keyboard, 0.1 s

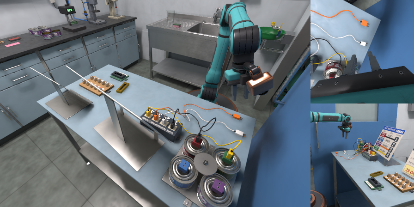R 349 387 464, 23 96 -17, 97 -23 -2, 35. Base. Camera 584, -1 67 74, 100 2 0

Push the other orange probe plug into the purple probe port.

> d8 f6 w8 k5 q6 l2
